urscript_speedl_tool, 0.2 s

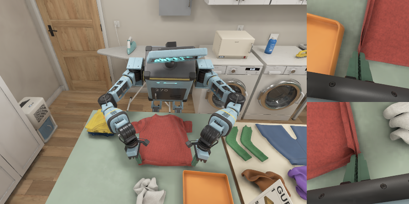R -86 840 540, 26 95 -18, -7 -17 -98, 3. L 206 837 522, -28 95 -14, 6 17 98, 2. Base. Camera 869, -1 62 78, 100 1 0

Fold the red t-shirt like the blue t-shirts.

speedl(in_tool([-0.004, 0.007, 0.015, 0.56, -0.03, 0.16]), a=5) # right
rq_move(245) # right
speedl(in_tool([-0.003, -0.007, 0.013, -0.55, -0.04, -0.15]), a=5) # left
rq_move(254) # left
set_base([0.000, 0.000, 0.00])
